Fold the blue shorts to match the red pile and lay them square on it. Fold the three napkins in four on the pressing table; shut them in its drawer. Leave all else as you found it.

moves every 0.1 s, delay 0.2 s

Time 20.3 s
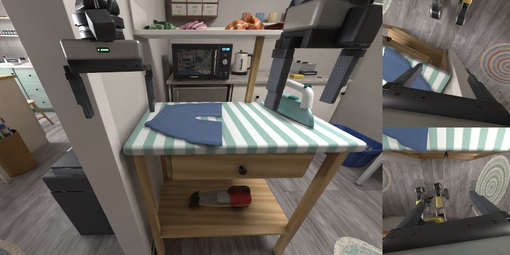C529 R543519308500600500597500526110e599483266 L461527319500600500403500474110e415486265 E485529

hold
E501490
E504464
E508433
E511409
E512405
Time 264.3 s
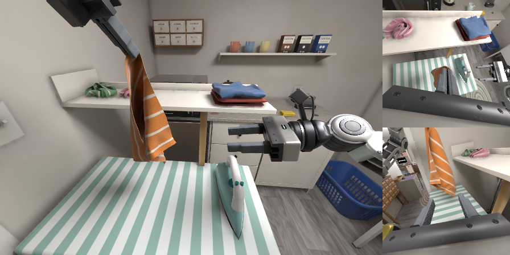C528 R518546324405521522521494598057e613551253 L467500332531576557588500452002e393500285 E514529

R476502505498485503495
R476501502498485503500
R475500500498486503500
R475501498498486503500
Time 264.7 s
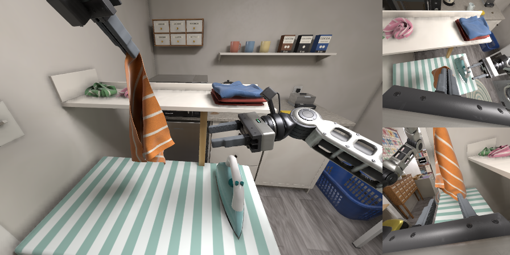C528 R507546327401517498498497600052e601553267 L467500332531576557588500452002e393499285 E514529

R475502496498486503500e466508519
R474502495499491502500
R473503495500496501497
R473503494
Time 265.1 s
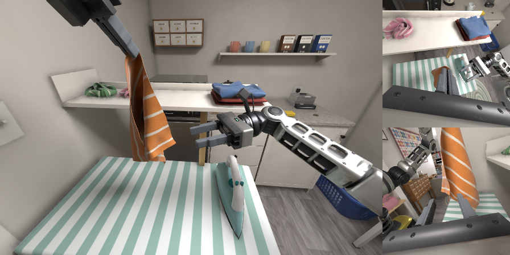C528 R496547326403512477477500597052e587556277 L467500332531576557588500452002e393499285 E514529

R474504493
R479503494
R486502495
R493501497
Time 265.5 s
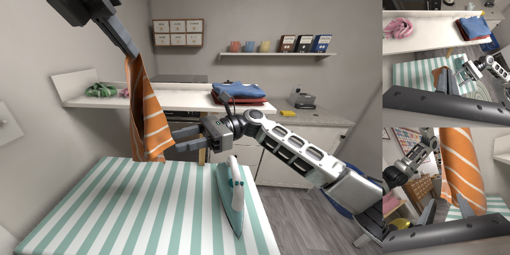C528 R484548323404512475475500597049e580558280 L467500332531576557588500452002e393500285 E514529

hold
hold
hold
R500501501500500500484
R499502503500500500467
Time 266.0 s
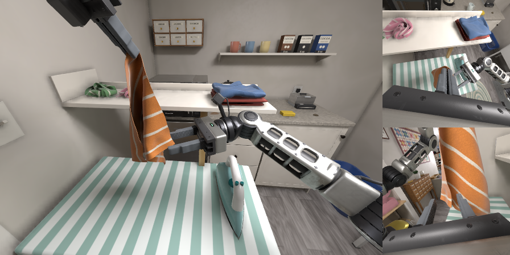C528 R482549322404512475475500597049e578559280 L467500332532576557588500452002e393500285 E514529

R498502503
R499502502
R499502501
hold
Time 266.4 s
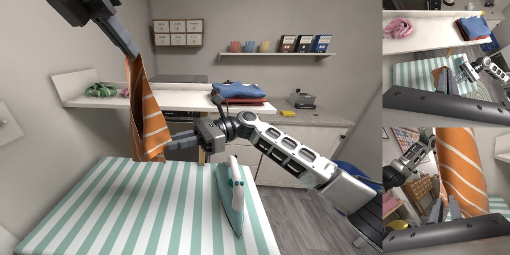C528 R481549323404512475475499597016e577559281 L467500332531576557588500452002e393500285 E514529

R500500500
R500500500500500500484
hold
hold
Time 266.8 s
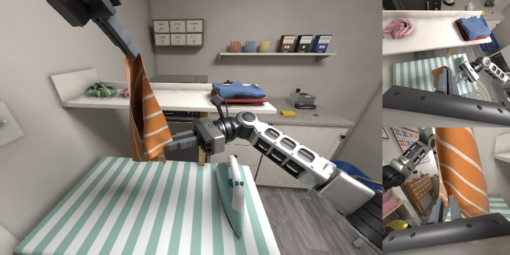C528 R481550323404512475475500597016e577559281 L467500332532576557588500452002e393500285 E514529

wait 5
B500500504
B500500517
B500500535
L498500500 B500500550
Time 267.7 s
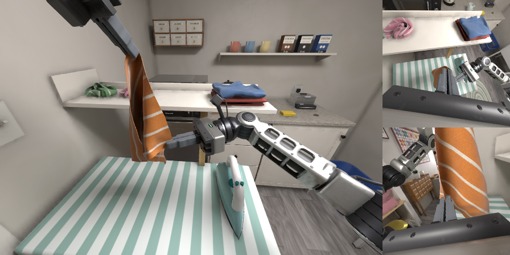C528 R481550323404512475475499597002e577559281 L467500332531576557588500452002e393500285 E514529

R498500500 B500500559
B500500561
L500500499 B500500558
B500500549
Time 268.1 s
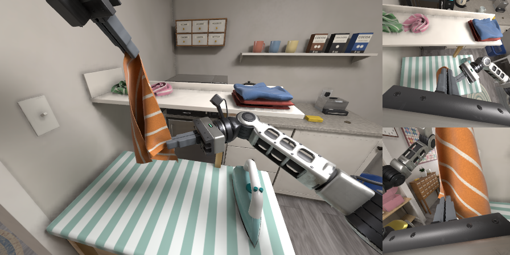C529 R481550323404512475475500597002e577559281 L467500332532576557588500452002e393500285 E514529

B500500535
B500500517
R502500500
L502500501
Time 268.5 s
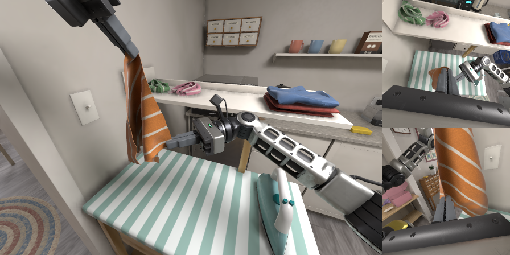C528 R481550323404512475475500597002e577559281 L467500332532575557588500452002e393500285 E514529

hold
hold
hold
hold
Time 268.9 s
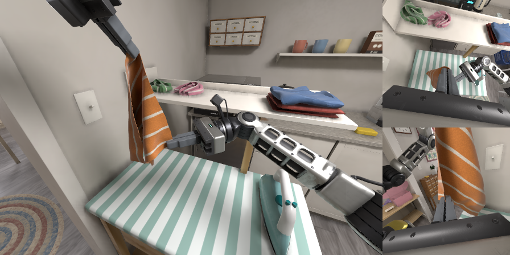C528 R481550323404512476475499597002e577559281 L467500332532576557588500452002e393500285 E514529

hold
hold
E497512
E490537
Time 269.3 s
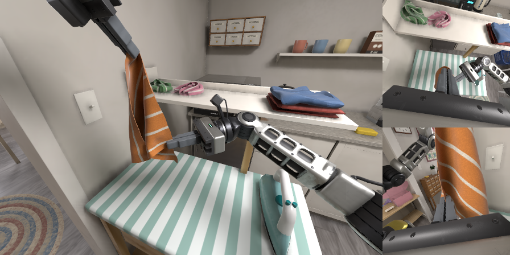C528 R481550323404512475475500597002e577559281 L467500332532576557588500452002e393500285 E514529

E482564
E479576
E482564
hold
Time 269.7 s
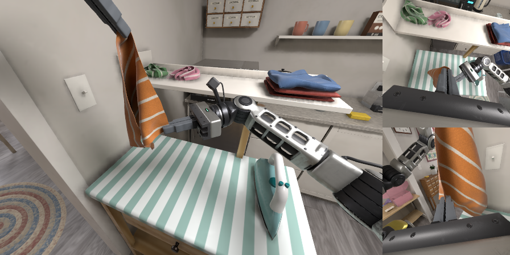C536 R478547324405512472472500596002e575557285 L464497332530576558589500455002e391497283 E512536

hold
hold
hold
hold
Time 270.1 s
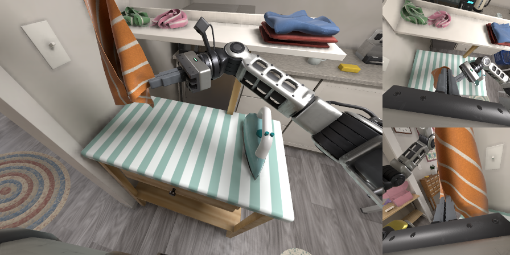C548 R472542325407512466466500594002e571552292 L457493333526576560592500460002e388492279 E509548

hold
hold
hold
hold
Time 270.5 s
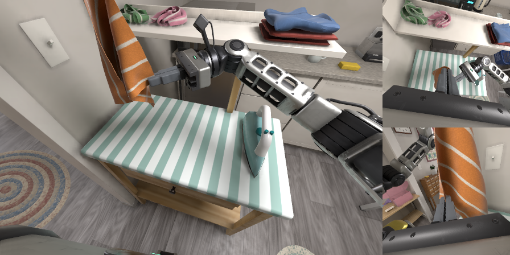C549 R472542325407512466466500594002e571552292 L457492333526576560592500461002e388492279 E509549

R503500499501502498500 L501500500499500500500
R507500498501503495500 L501501500499501500500
R512500498502505492500 L502503500498502500500
R515499498502507489500 L502504500497503499500
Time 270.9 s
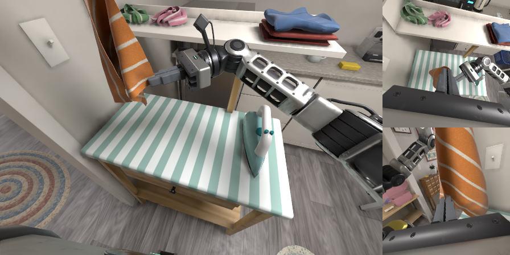C549 R472542325406513468467499594002e572552292 L457492333526576560592500460002e388492279 E509549

R517499497502508487500 L503506500496503499500
R519500496503508486500 L503508500496503500500
R519500496503508486500 L504510500496503500500
R519500496503508486500e522473493 L504511500496503499500
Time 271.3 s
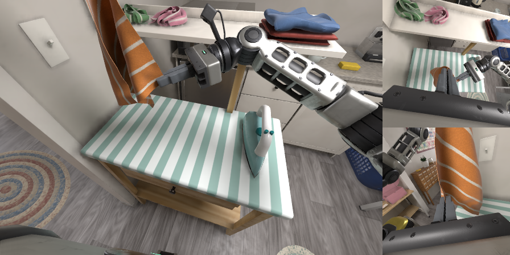C549 R478542324407528478477501597002e582545290 L458494333529578555590497457002e388493280 E509549

R518500496503508486500e521469492 L504513500496503499500
R518500496503509486500e517472492 L504514500496503500500
R519500497503509486500e515474492 L504515499496503500500
R519501497503508486500 L504515499496503499500
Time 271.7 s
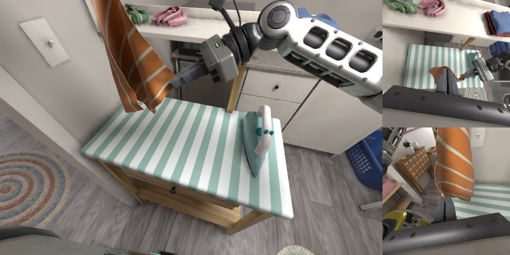C549 R487542322413548491490500599002e592533287 L460499333532581549588494453002e388495281 E509549

R518501496503508486500 L504516499496503499500
R518501496503509486500 L504516499496503500500
R518502496503509486500 L504518498496503500500
R518502496503509486500 L504520498496503499500
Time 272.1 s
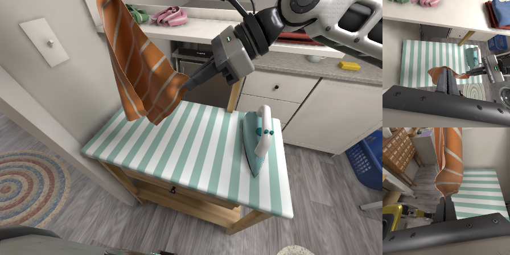C549 R495542321425566505503496600002e598523283 L462506333534584542586490450002e387497283 E509549

R517502496503508486500 L504522499496503499500
R517501496502508486500 L504525499496504499500e497507500
R517501496502509486500 L505528499496504499500
R517501496503509486500e498477494 L505530498496503500500
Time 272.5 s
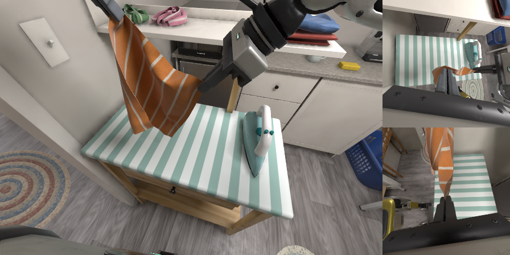C549 R503543319442580517515489598002e600513280 L464515332537586536583487446002e386501284 E509549

R517501496503509486500 L505532498496503500500
R517501495503509486500 L506533498496503499500
R516501495503508486500 L505534498496503499500
R514500496502507488500 L504531499497502500500
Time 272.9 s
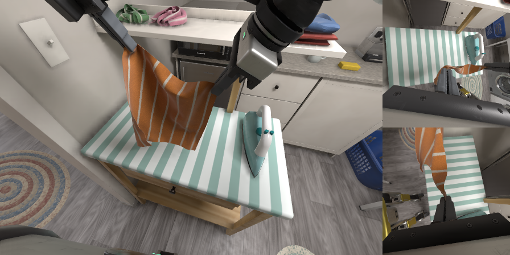C549 R511543317463589527525481595002e598504278 L466528331539588528580483443002e385505284 E509549

R510501497501505491500 L504524499497502500500
R507500498501504493500 L503517499
R504500499 L502509499e499500499
R501500500501501499500
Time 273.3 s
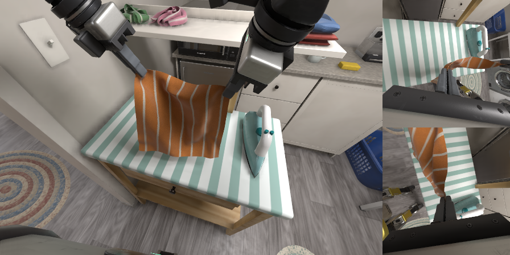C549 R517544315482593533531473591002e596498277 L468541331540589522578479441002e384510286 E509549

L500499500
hold
hold
hold
